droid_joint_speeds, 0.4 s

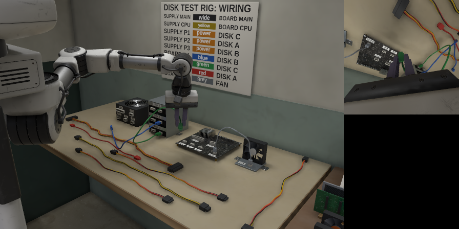R joints -52 102 89 105 -92 -90 -103, 754 16 135, 11 13 -99, -76 65 0, 15. Torso joints 653. Base. Camera -4 -715 549, 66 67 -34, 71 -70 0

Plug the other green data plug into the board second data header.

[-0.18, 0.07, 0.10, 0.51, 0.77, 0.38, 0.51, 1.00, 0.004, 0.000, 0.000, 0.000]
